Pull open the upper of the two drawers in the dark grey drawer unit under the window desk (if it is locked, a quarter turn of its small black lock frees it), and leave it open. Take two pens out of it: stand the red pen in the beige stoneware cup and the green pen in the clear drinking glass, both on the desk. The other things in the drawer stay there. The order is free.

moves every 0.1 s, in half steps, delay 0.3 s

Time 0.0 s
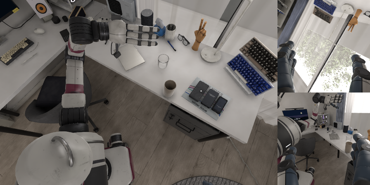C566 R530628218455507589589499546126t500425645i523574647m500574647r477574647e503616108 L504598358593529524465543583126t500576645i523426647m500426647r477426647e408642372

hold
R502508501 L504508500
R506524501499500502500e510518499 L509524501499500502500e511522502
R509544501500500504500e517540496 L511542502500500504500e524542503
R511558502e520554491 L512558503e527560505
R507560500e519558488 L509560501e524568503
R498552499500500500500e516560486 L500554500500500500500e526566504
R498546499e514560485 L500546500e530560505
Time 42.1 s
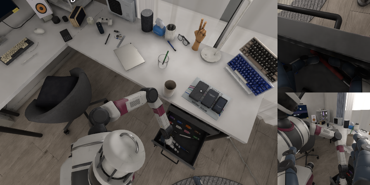C566 R530653218454507589589499546126t500425645i523574647m500574647r477574647e510647102 L541812265506590458409522535018t500519629i523398629m500483630r477398629e505704336

L532500527501472498500
L527500524501474498500
L523498519500480500500
L511486509500486500500
L502470501503488502500
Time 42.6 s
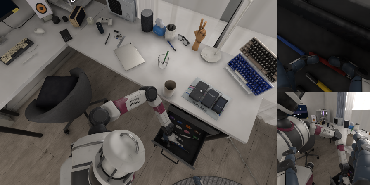C566 R530653218454507589589499546126t500425645i523574647m500574647r477574647e510647102 L548812272516590460403522513019t500519629i523398629m500483631r477398629e504703338

L498460496508480505500
L499458497513472510500
L499466497514468511500e504492500
L502472497515470510500e507496493
L499484497510480506500
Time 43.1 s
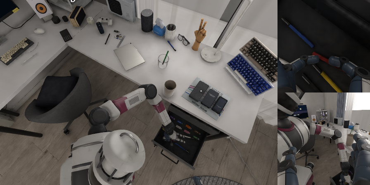C566 R530653218454507589589499546126t500425645i523574647m500574647r477574647e510647102 L551807274520592466402521497019t500519629i523398629m500483631r477398629e504700341

hold
hold
hold
L503502499503496502500
L504502500507488504500
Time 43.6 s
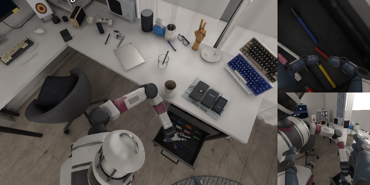C566 R530653218454507589589499546126t500425645i523574647m500574647r477574647e510647102 L551801274519596479403515479019t500519629i523398629m500483631r477398629e505698340

L507504500510478506500
L510506499515470510500
L512506500520464513500
L513506499522458514500
L514508500522456514500
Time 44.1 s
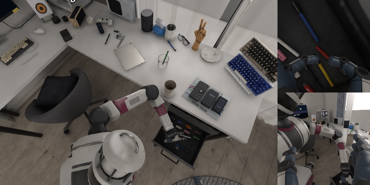C566 R530653218454507589589499546126t500425645i523574647m500574647r477574647e510647102 L552802274518597486406513469019t500519629i523398629m500483631r477398629e506699338

L514510500524456515500
L514510500524456515500
L513512499524456515500
L508518498522460514500
L506522499519466512500
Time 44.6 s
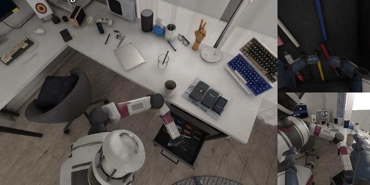C566 R530653218454507589589499546126t500425645i523574647m500574647r477574647e510647102 L556804275505599510422510438019t500519629i523398629m500483631r477398629e513701324

L503520499514476508500
L501516498508484505500
hold
hold
hold
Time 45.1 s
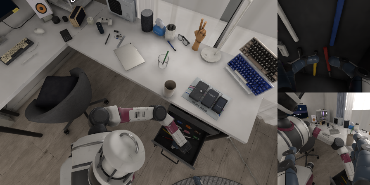C566 R530653218454507589589499546126t500425645i523574647m500574647r477574647e510647102 L557809275489596525443514419019t500519629i523398629m500483631r477398629e517707307

hold
L499506502
L498510503
L496512502
L500510500
L500512500
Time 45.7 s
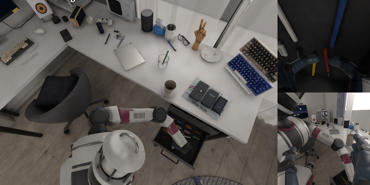C566 R530653218454507589589499546126t500425645i523574647m500574647r477574647e510647102 L557810275488596526444515418019t500519629i523398629m500483631r477398629e516708305

L500512500
L498512499
L498514499
L500500500
hold
